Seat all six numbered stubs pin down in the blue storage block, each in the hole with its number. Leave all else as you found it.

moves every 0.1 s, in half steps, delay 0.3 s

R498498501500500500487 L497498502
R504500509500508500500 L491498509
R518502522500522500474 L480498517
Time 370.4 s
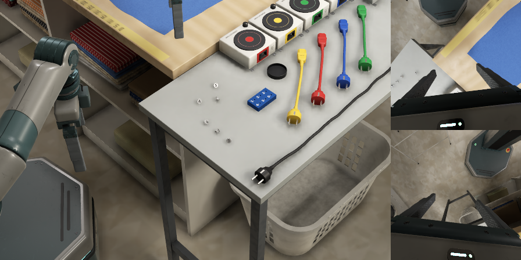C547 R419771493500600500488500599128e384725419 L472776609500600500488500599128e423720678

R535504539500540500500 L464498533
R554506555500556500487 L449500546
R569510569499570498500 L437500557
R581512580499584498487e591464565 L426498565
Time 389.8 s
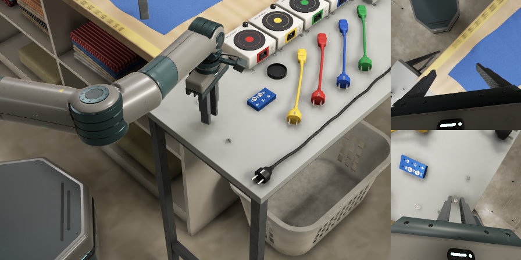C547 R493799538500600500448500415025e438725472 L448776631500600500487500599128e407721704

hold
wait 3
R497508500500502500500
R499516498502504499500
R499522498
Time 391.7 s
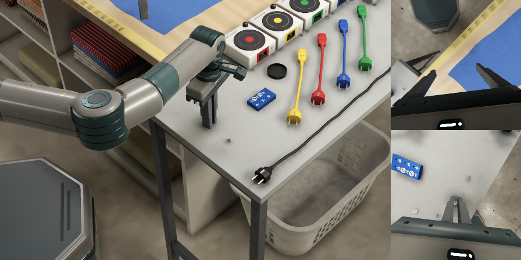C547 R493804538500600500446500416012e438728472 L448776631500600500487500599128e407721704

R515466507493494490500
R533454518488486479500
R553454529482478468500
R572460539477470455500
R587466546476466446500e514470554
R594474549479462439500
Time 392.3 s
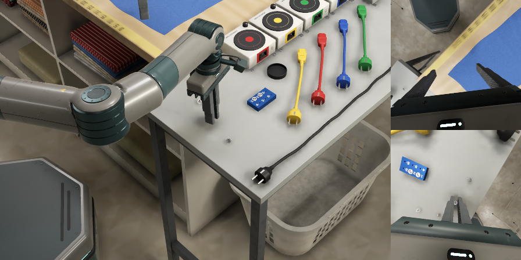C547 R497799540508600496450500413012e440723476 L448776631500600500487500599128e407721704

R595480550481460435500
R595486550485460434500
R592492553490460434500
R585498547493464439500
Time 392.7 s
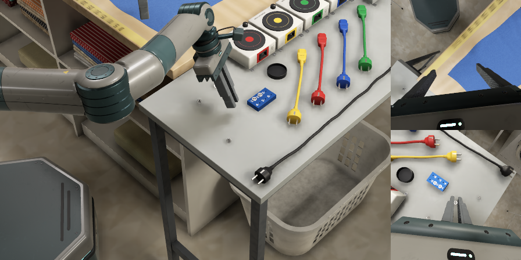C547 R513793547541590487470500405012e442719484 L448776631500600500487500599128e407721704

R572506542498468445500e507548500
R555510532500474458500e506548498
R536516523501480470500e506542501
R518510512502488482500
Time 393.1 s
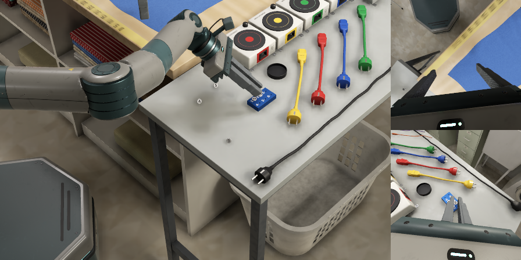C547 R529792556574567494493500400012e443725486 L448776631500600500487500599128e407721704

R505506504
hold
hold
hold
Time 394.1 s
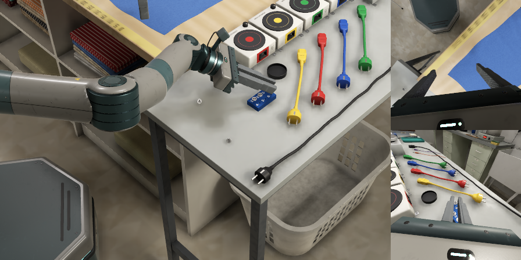C547 R536795560585553504504500400012e444730485 L448776631500600500487500599128e407721704

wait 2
R498504501
R498508501
R498512501
R499510498
R499510498
R497506500
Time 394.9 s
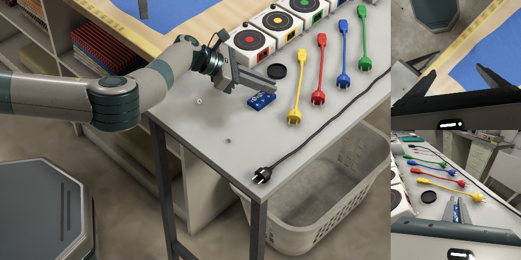C547 R536796560585553504504500400012e444731486 L448776631500600500487500599128e407721704

R497506500
R497508500
hold
hold
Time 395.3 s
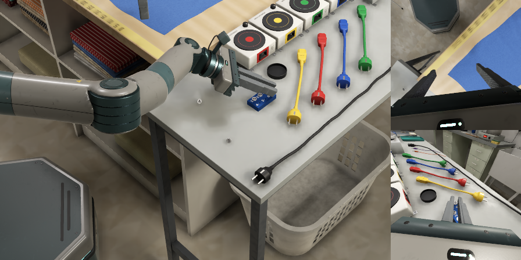C547 R536797560585552504504500400012e444732486 L448776631500600500487500599128e407721704

R497502500
R497498500
R497494500
hold
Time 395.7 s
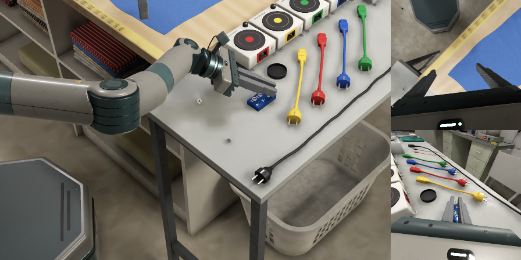C547 R536797560585552504504500400012e444732486 L448776631500600500487500599128e407721704

hold
R497498500
R497502500
R497504500
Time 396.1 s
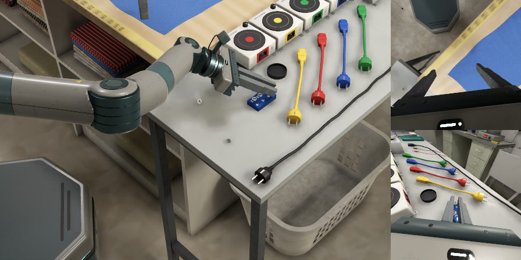C547 R536797560585553504504500400012e444732486 L448776631500600500487500599128e407721704

R497504500
R497504500
hold
hold
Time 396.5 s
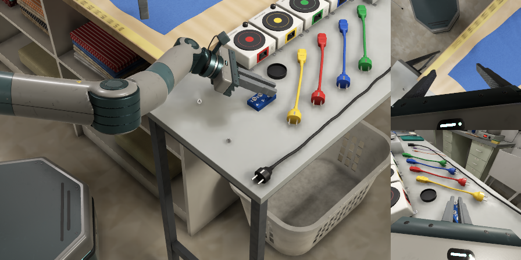C547 R536798560585553504504500400012e444732486 L448776631500600500487500599128e407721704

hold
R497500500500500500510
R497500500500500500507
hold
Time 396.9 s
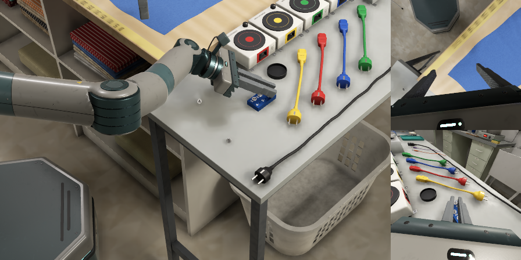C547 R536798560585553504504500400012e444733486 L448776631500600500487500599128e407721704

hold
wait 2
R492484499500506503500
R483472497500514510500e503470522
R466466497500526520500e506456540
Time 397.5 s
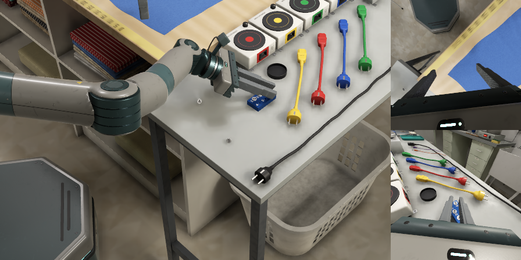C547 R536799560585553504504500400019e444733486 L448776631500600500487500599128e407721704

R450470496502540530506e508458553
R432478494506552540500e510464566
R420486491511562546500e510472569
R413492491516568550500e508482563
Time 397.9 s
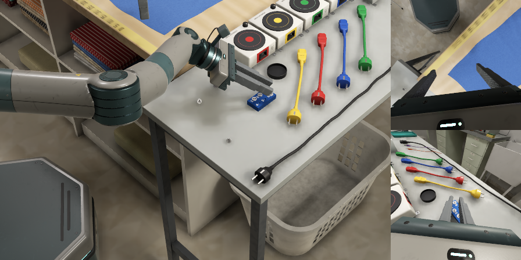C547 R531794560579561492490500400025e445727491 L448776631500600500487500599128e407721704

R407498490522570551500e507492551
R405502491528570549500e505506528
R403506491533570546500
R403510491537570542500
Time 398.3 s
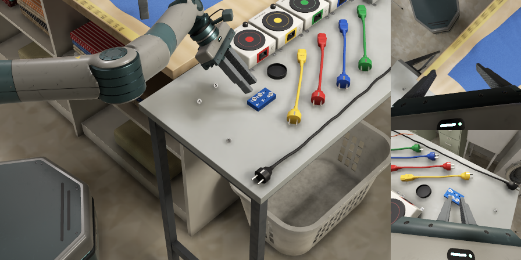C547 R517792558551582474452501412025e446722500 L448776631500600500487500599128e407721704

R404514490540570538500
R413516491539564531500
R421518493537558525500
R439520494532546517500
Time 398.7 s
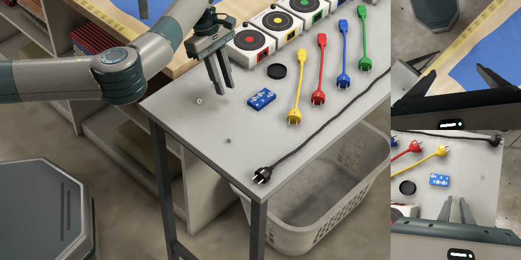C547 R500794557517596480420501440025e446725497 L448776631500600500487500599128e407721704

R453522496524534513500
R473516500515520507500
R487508499
hold
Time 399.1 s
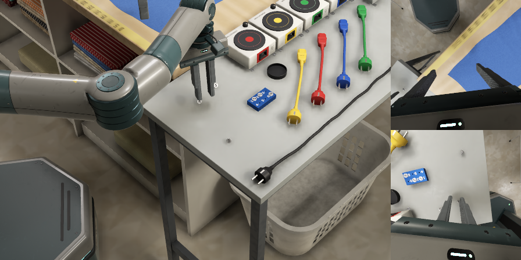C547 R489798556502600497406501467025e444731485 L448776631500600500487500599128e407721704

hold
hold
hold
hold
hold
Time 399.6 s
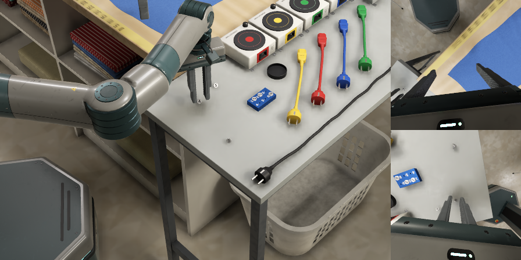C547 R487799556500600500404500471025e443732483 L448776631500600500487500599128e407721704

R497508500500502500500
R496516498500504500500
R496522498500504500500
R498520497
R498516497500502500500
R499510498
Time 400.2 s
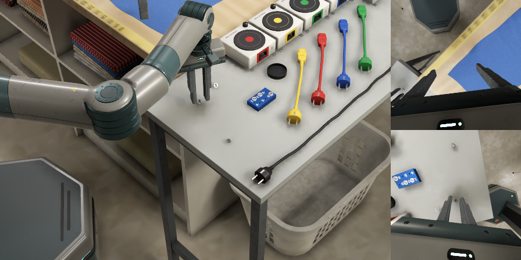C547 R487801556500600500404500472025e443733483 L448776631500600500487500599128e407721704

hold
hold
R497498500
R497498500500500500476
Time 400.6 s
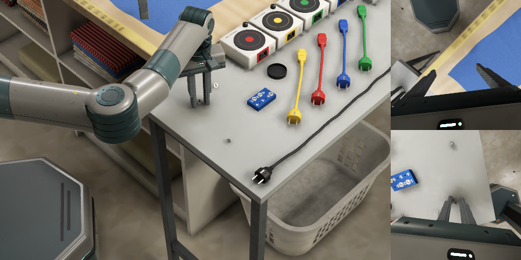C547 R487804556500600500404500473025e443735483 L448776631500600500487500599128e407721704

hold
hold
hold
hold
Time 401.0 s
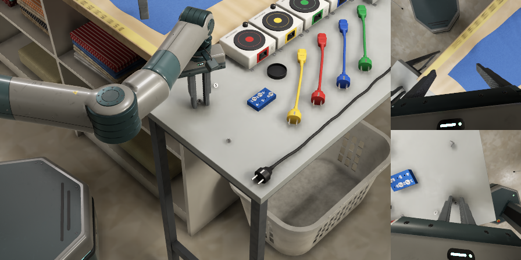C547 R487804556500600500404500473011e443735483 L448776631500600500487500599128e407721704

hold
R504482499496494498500
R513466498489486495500
R529456496480472492500
R545458495471458487500
R560462494462444478500
R570468494457434471500
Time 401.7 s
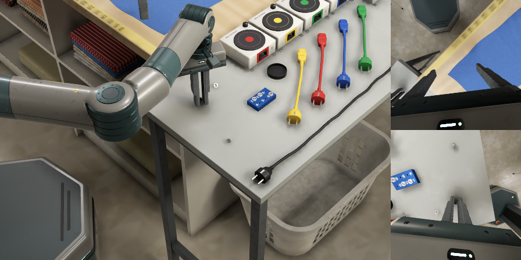C547 R489801556501600496405500468012e444732486 L448776631500600500487500599128e407721704

R574474494457430464500e504466544
R576480493459430460500e499470523
R576484493466428456500
R575488495472428454500
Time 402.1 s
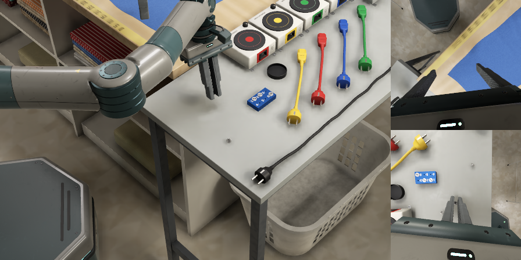C547 R500795555519595477422500438012e446725496 L448776631500600500487500599128e407721704

R574494494478428452500
R570498494482430451500
R561502496488436452500
R550506498494444457500e483532428
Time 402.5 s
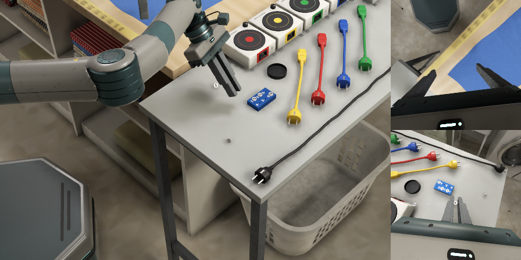C547 R514792554554580474457500410012e444722493 L448776631500600500488500599128e407722704

R538512498498456467500
R525514497501468477500
R512512499501482487500
R504506499
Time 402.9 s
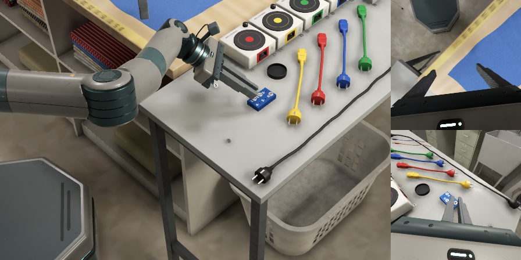C547 R525793553580559494493500400012e441726480 L448776631500600500487500599128e407721704

hold
hold
L497498500
hold
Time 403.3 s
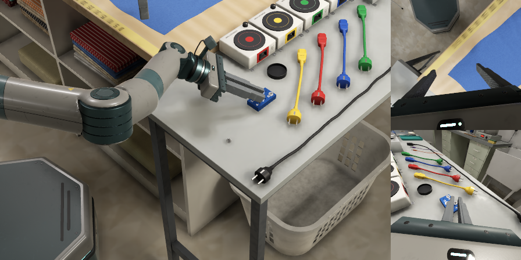C547 R528795553585553503504500400012e440730476 L448776631500600500487500599128e407721704

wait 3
R499502498
R500506500
R500508500
R500508500
R499508498
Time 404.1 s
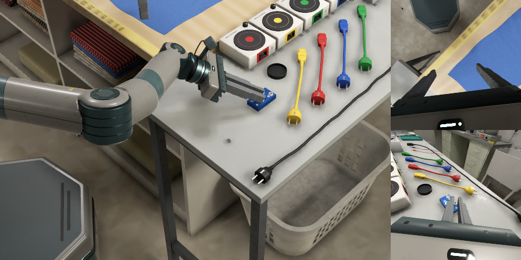C547 R528795553585553503504500400012e440730476 L448776631500600500487500599128e407721704

R497508500
R497506500
R497506500
hold
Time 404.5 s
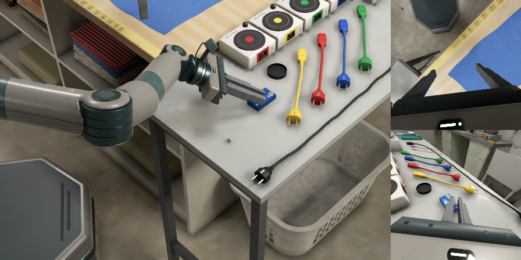C547 R528797553585553503504500400012e441731477 L448776631500600500487500599128e407721704

hold
hold
R497498500500500500510
R497498500500500500507
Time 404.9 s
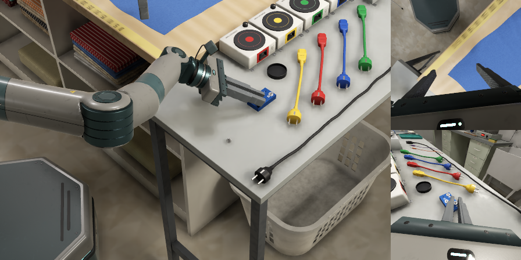C547 R528798553585553503504500400012e441732477 L448776631500600500487500599128e407721704

hold
hold
hold
hold
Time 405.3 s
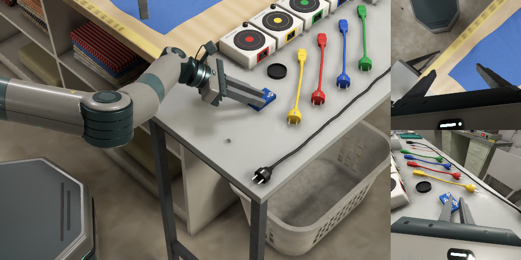C547 R528799553585553503504500400019e441732477 L448776631500600500487500599128e407721704

R495484503501506504500
R489472508501514512500
R479466515501526522500e514454554
R466470522502538533506
R454476528508552546500
R444486535512562555500
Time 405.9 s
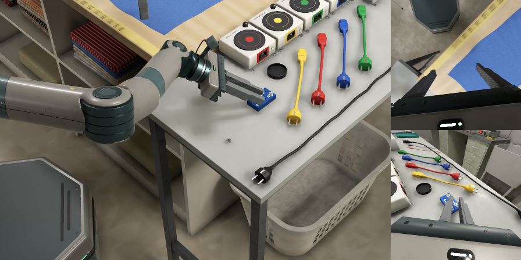C547 R527795554581558497496500400019e442728481 L448776631500600500487500599128e407721704

R435496539520568559500
R430500543526570560500
R427506542533572557500
R429510541540572553500
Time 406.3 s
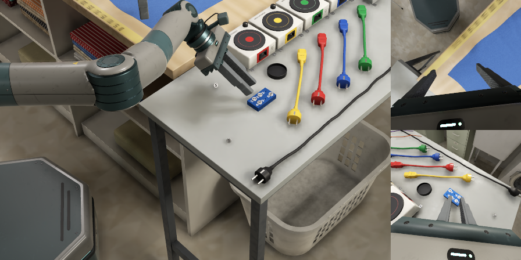C547 R518792559555581478462501408025e446722498 L448776631500600500487500599128e407721704

R433516538543566546500
R442520532541560537500
R453522524533548526500
R466524517524534517500
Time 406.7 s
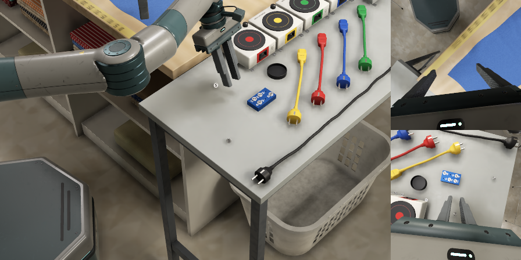C547 R506794567516597484425501434025e447726507 L448776631500600500487500599128e407721704

R478516511516520508500
R489508505508508504500
hold
hold
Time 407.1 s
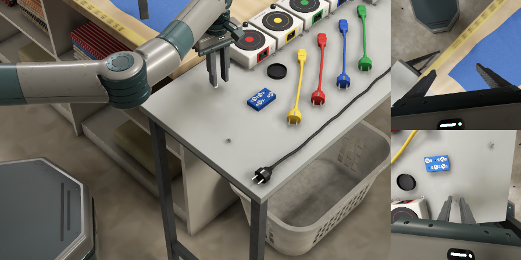C547 R499799571501600499411500454025e448732503 L448776631500600500487500599128e407721704

hold
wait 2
R498506497500502500500
R498516497
R498522497500502500500
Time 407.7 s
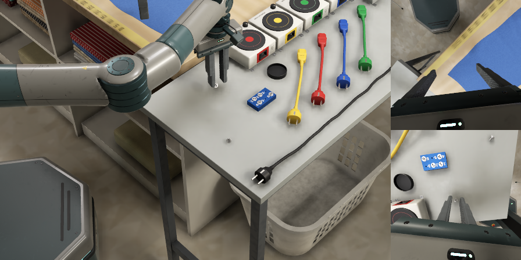C547 R499799571500600500411500454025e448732503 L448776631500600500487500599128e407721704

R496522498
R496516498
R496510498
hold
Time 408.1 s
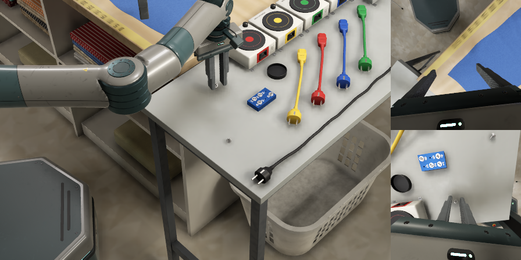C547 R499802571500600500411500455025e448734502 L448776631500600500487500599128e407721704

R499500498
hold
R499498498500500500476
hold
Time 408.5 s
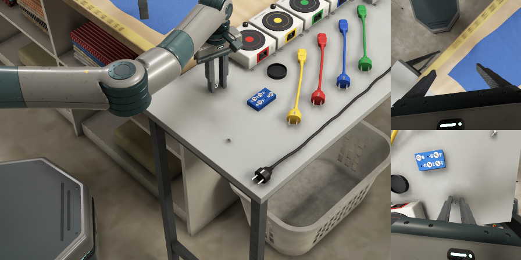C547 R499804571500600500411500455025e448735502 L448776631500600500487500599128e407721704

hold
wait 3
R505480497495494496500
R514462492488486494500
R530450486478470486500
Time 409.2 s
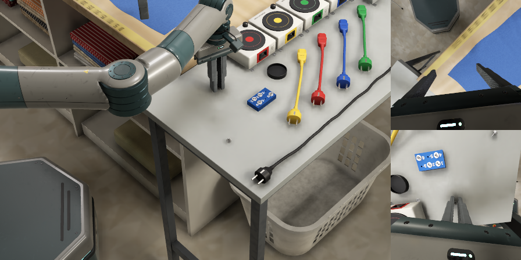C547 R499804571500600500411500455012e448735502 L448776631500600500487500599128e407721704

R544454479468456476500e499452540
R557460474460442465500
R568468468457434457500
R573476468460428450500
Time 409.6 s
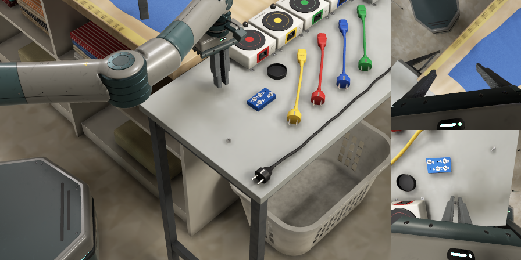C547 R504797569508599489419500442012e448729507 L448776631500600500487500599128e407721704

R574482467463428445500
R573488465470428440500
R568494468477430440500
R559500473486436446500
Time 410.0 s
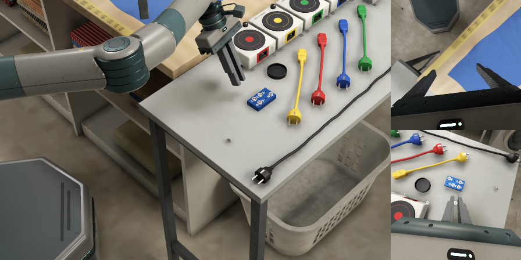C547 R517793563544586476451501413012e447722505 L448776631500600500488500599128e407721704

R548506478492444451500
R536512482498456462500
R523514488500468473500e488534445
R513508493501482484500
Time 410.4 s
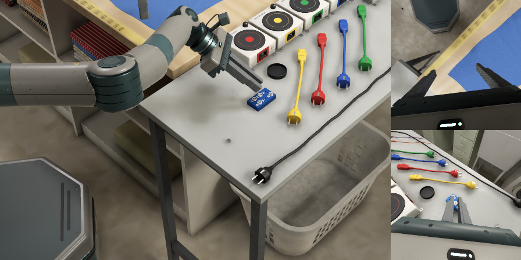C547 R529792558577563491489500401012e444725489 L448776631500600500487500599128e407721704

R503504498
hold
hold
hold
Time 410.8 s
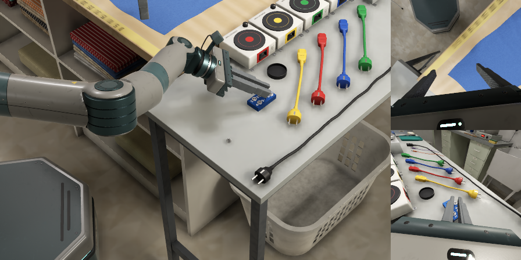C547 R532795556585553503504500400012e442729481 L448776631500600500487500599128e407722704

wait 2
R500502500
R500506500
R500508500
R500508500
R497508500
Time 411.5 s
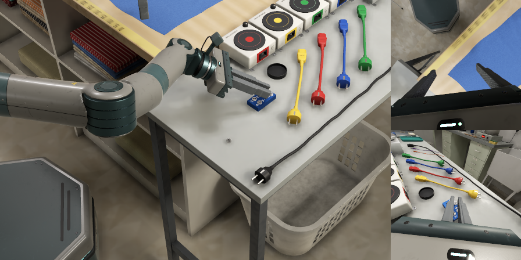C547 R532795556585553503504500400012e442730481 L448776631500600500487500599128e407721704

R497508500
R497506500
R497506500
hold
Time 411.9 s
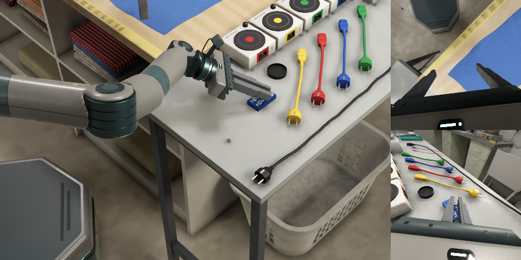C547 R532797556585553503504500400012e442731481 L448776631500600500487500599128e407721704

hold
hold
hold
R497500500500500500510
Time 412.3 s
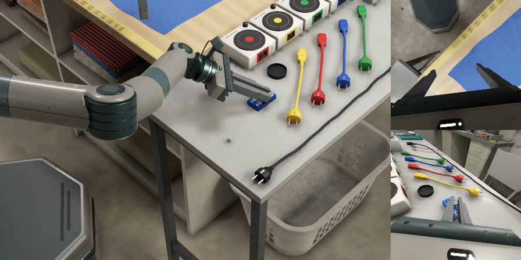C547 R532798556585553503504500400012e443732481 L448776631500600500487500599128e407721704

R497500500500500500507
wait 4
R500496500
hold
hold
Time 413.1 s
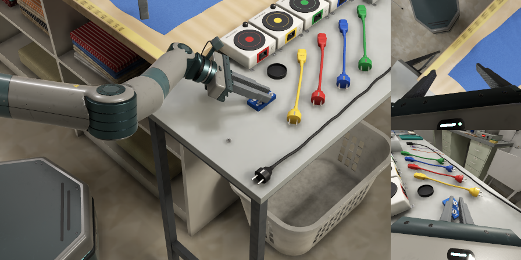C547 R532799556585553503504500400019e443732481 L448776631500600500487500599128e407722704

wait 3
R494484492501508504500
R488472484501518512500
R479466471501536522500e507456537
R470472458503552532506
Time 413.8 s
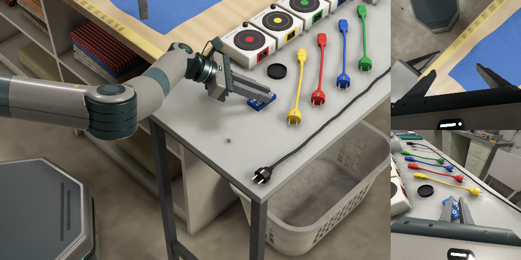C547 R532798556584554502502500400019e443731482 L448776631500600500487500599128e407722704

R462478446509568540500
R455486437516580547500
R448494431523586550500
R446498431529588548500
